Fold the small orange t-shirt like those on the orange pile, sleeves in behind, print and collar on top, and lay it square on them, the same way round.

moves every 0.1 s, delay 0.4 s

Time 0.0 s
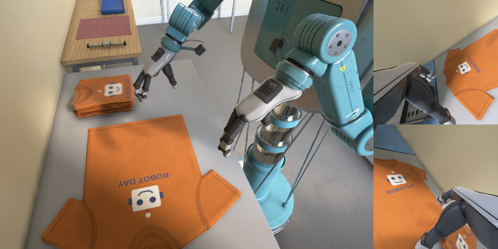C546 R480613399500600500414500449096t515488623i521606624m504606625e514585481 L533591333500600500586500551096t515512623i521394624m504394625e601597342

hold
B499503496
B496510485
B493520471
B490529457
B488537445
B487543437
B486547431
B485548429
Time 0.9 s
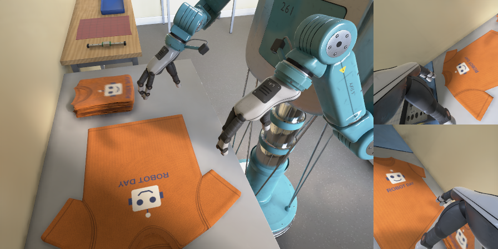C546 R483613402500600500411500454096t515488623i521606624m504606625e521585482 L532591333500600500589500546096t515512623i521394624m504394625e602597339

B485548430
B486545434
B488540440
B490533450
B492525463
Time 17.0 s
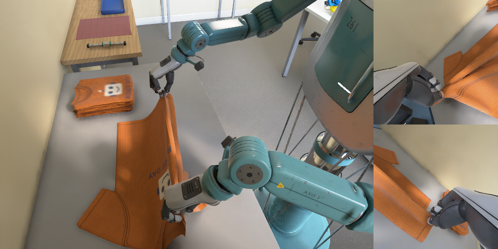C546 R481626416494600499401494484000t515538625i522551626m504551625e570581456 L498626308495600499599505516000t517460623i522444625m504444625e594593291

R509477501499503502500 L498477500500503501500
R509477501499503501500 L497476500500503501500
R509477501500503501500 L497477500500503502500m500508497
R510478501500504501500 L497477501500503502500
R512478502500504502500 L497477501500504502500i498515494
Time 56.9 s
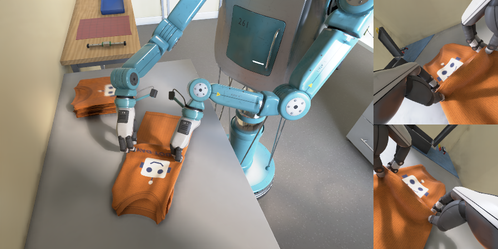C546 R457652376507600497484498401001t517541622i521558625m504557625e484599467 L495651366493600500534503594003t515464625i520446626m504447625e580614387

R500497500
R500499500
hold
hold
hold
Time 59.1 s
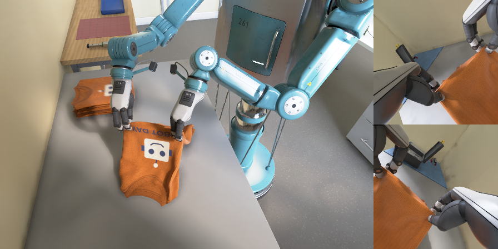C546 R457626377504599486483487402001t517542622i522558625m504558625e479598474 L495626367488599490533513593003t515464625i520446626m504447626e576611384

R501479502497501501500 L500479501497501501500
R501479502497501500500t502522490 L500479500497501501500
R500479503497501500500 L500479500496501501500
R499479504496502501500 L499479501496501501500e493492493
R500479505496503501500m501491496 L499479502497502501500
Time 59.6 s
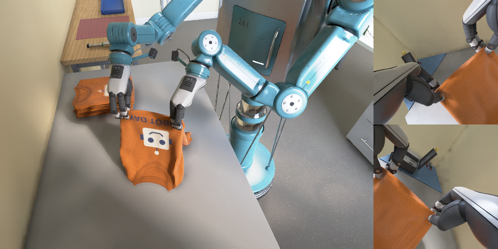C546 R457615378503598480482481404001t517542622i522558625m504558625e477597476 L495615367486598485535519592003t515464625i520446626m504447626e574609383

R500479506496503501500 L499479502497503501500
R500479506496503501500 L498479502496504502500
R500480507496504501500t502522489i498482492 L498479502496504502500
R500480508496505501500 L498479502496505502500
R500479510496505501500 L498480502496505502500
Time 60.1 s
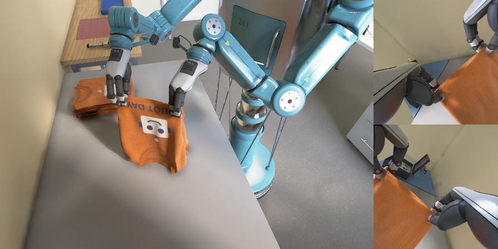C546 R457604380501596474478474406001t517542623i522558625m504558625e475596478 L495604367484597480537525589003t515464625i520446626m504447626e570605380

R500479510496505501500 L497480502496505502500
R500481510496505501500 L497480503496506502500
R500482510496506501500 L497481503496506502500
R500483509496505502500 L497483502496505502500
R500485507497505502500 L497485502497505502500
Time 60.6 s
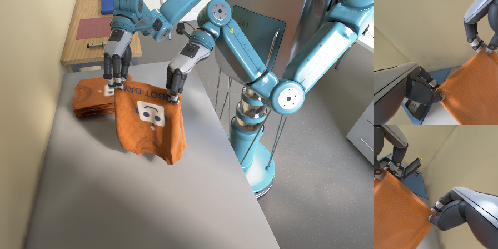C546 R457593384496594466471467410001t516542622i521558625m504558625e474596480 L494593368478594474543533584003t515464625i520446626m504447626e567601378

R500487506497504501500 L498487501497504502500
R501489505497503501500 L499490501498503502500e499494494
R500492505498503501500 L499492501498503501500e500495495
R500494504 L499494501499502501500
hold
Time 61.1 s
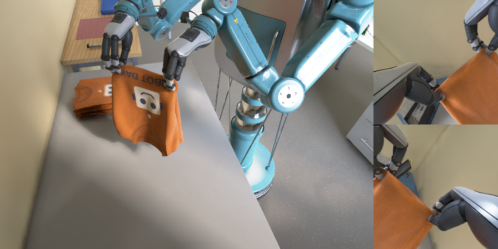C546 R457584388490592461464460416001t516542622i521558625m504558625e473596483 L492583369472592471550540577002t516464625i520446627m504447626e565598376

hold
hold
hold
hold
hold
hold
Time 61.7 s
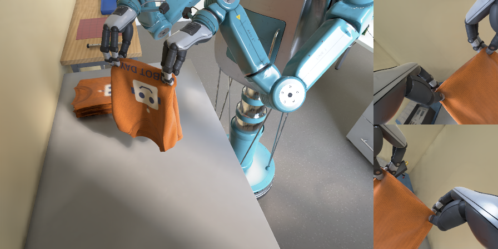C546 R457580390488590459462458418001t516542622i521558625m504558625e473595484 L491580370470590470552542574002t516464625i520446627m504447626e565596375

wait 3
B500499496
B498495485
B497490470
B495486455
B494482444
B493479436
B492478431
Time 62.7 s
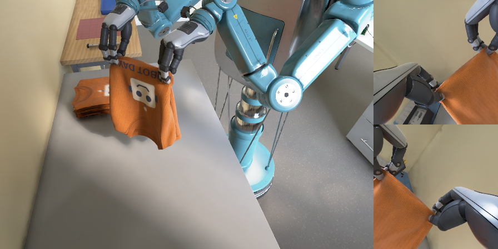C546 R455580392487591459460458418001t516542622i521558625m504558625e473595486 L489581372469590471553542573002t516464625i520446627m504447626e563596376

B491477429
B492478431
Rt503522490 B493480436
B494482445
Rm500490495 B495485456
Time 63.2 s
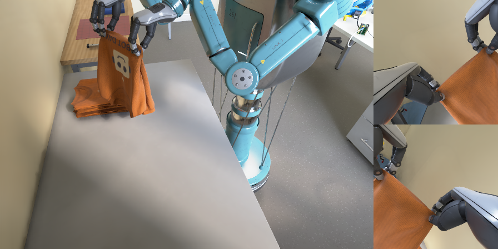C546 R437580437478590463441458431001t516543622i521558625m504558625e477595520 L465581409463590479570542558002t517463625i520445627m504447626e540596392

B496490469
B498495483
hold
hold
hold
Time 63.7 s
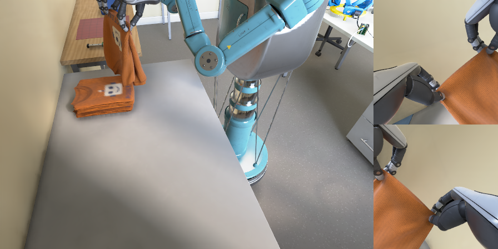C546 R431580477471590468429458444001t515543622i521558625m504559626e489595553 L453580443459590486580542543002t517463625i520445627m504447626e521596414

hold
hold
hold
hold
hold
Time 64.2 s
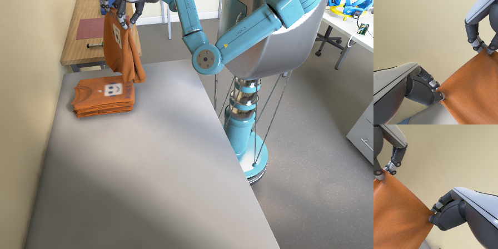C546 R431580482470590470427458446001t515543622i521558625m504558626e491595557 L452580448459590488581542541002t517463625i520445627m504447626e519596417

hold
hold
hold
hold
hold
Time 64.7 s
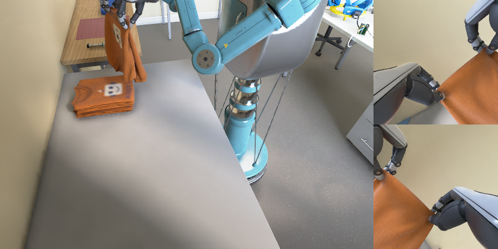C546 R431580482470590470427458446001t515543622i521558625m504558626e491595557 L452580448459590488581542541002t517463625i520445627m504447626e519596417

hold
hold
hold
hold
hold
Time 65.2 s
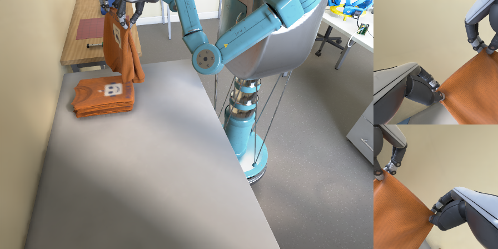C546 R431580482470590470427458446001t515543622i521558625m504558626e491595557 L452580448459590488581542541002t517463625i520445627m504447626e519596417

hold
hold
hold
hold
hold
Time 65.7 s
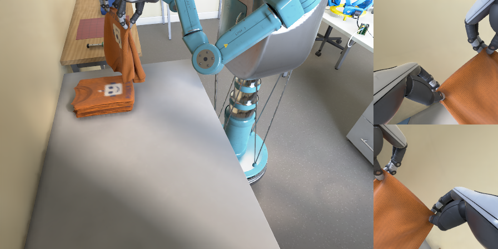C546 R431580482470590470427458446001t515543622i521558625m504558626e491595557 L452580448459590488581542541002t517463625i520445627m504447626e519596417

hold
hold
hold
hold
hold
hold
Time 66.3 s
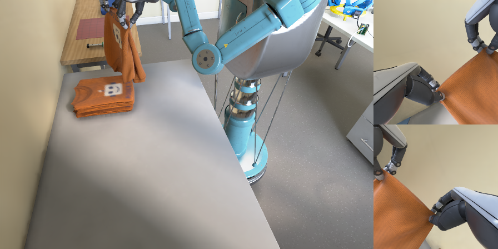C546 R431580482470590470427458446001t515543622i521558625m504558626e491595557 L452580448459590488581542541002t517463625i520445627m504447626e519596417

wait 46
R498500499 L498500499
R496500498499501501500 L495499497499501501500
R494499497499502501500 L492499496499502501500
R493499497499502501500 L490499495499503501500
R492499496499503502500 L488499494499503502500
R490499495498503502500 L486499493499503503500
R488499494498503502500 L484499492499503503500
R486499494498504503500 L482499491499504503500
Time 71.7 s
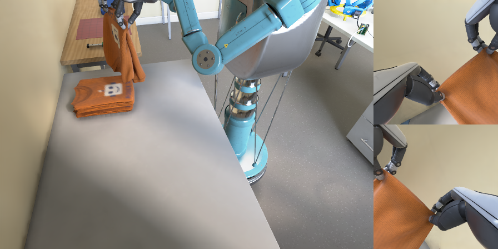C546 R430580481469590469427457447001t515543622i521558625m504558626e490595556 L450580447458590488581543539002t517463625i520445627m504447626e519596416

R484499493498505503500 L479499490499504503500
R483499492498505503500 L478499489499504504500e498492483
R482499491498504504500 L477499489499505504500e497488478
R482499491498504504500 L476499488499505504500e498490482
R482499492498504504500 L476499489499504504500e500493489
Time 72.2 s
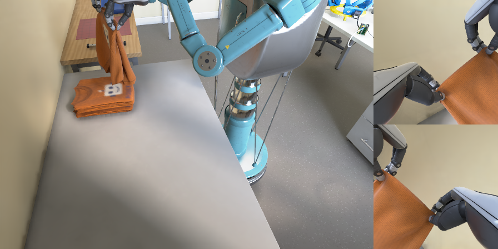C546 R425580479465588469426453452001t515543622i521558625m504559626e490595552 L443580444454588488581547534002t517463625i520445627m504447626e520596413

R481500492498504504500 L477500490499504504500
R481500492498504504500 L477500490499504504500
R481500492499504504500 L477500490499504504500i499524489
R481500492499503504500 L476499490499503504500
R481500492498503503500e494492493 L477500490499503505500
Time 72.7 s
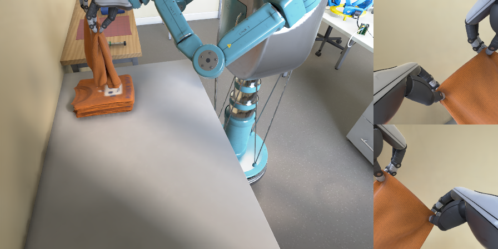C546 R414579474457584469425447460001t515543622i521558625m504559626e488595546 L429579438448585490581553526002t518463625i520445627m504447626e518591405

R481500492498503503500e492489497 L477501491499503505500
R480501492498503504500e494490495 L477501491499503504500
R480501492498503504500e495490493 L477500491499503504500
R481501492499502504500e494489493 L477501491499503504500
R480501493499502504500e494490491 L477502491499502504500
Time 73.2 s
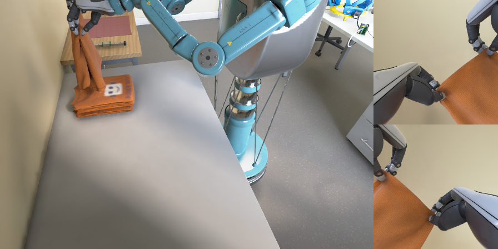C546 R404579470450581469426441466001t514543622i521558625m504559626e487592540 L417579433441581492578559520002t518463625i521445627m504447626e517588403

R480502493498502504500e496492487 L477503491500502504500
R481503492498502503500 L478502492500502504500
R482502493499502503500 L479502492499502503500
R483502494499502503500 L481502493499502503500
R484502495499502503500 L482502493500502503500
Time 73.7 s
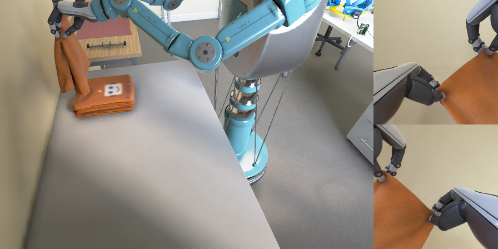C546 R393579466443576470429436471001t514543622i521558625m504559626e483586537 L404580428436576493575564515002t518463625i521445627m504447626e515584404

R485502495499502503500 L484502494500501503500
R486501495499501503500 L485502495500501503500
R488502496499501502500 L487502495
R489502496499501502500 L488501496499501502500
R491502497 L490501496499501502500
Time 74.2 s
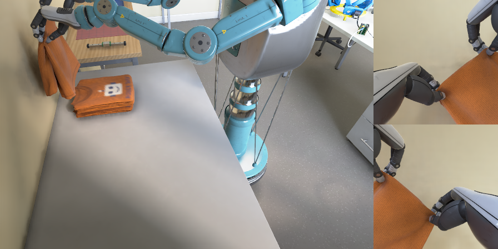C546 R383581462438573470431432475001t514543622i521558625m504559626e482581529 L393581424432573495572568512002t518463625i521445627m504447626e511579407

R493501497 L492501497
R494501498500501501500 L494501497500500501500
R495500498 L495501498500500501500
L497501499500500501500
hold
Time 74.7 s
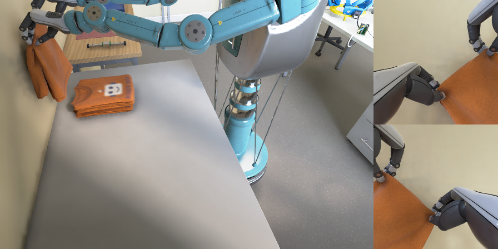C546 R377582460435570470433429477001t514543622i521558625m504559626e481576522 L386582422429570496570571511002t519463625i521445627m504447626e508573412

hold
hold
hold
hold
L500499499
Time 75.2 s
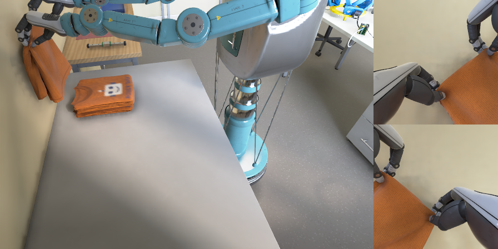C546 R374582459434570471434428478001t514543622i521558625m504559626e481573519 L384582421428569496569572510002t519463625i521445627m504447626e507570415

hold
hold
hold
hold
hold
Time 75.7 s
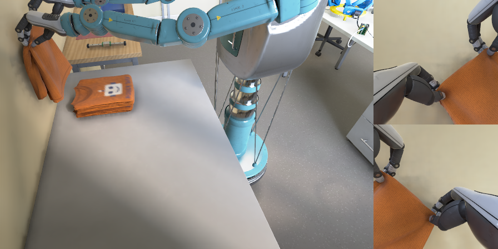C546 R374582459434570471434428478001t514543622i521558625m504559626e481573519 L384582420428569496569572510002t519463625i521445627m504447626e507570414

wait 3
R500501500
R500503500 L500502499
R500505499499500501500 L500505499
R501508499e499503501 L500508499500501500500
R501510498e500502501 L500510498
R501512498500501500500e501501499 L501513497
R501514497e502501497 L501514498
R501515499e502502497 L500515498500501500500
R501514499e502503498 L500515499
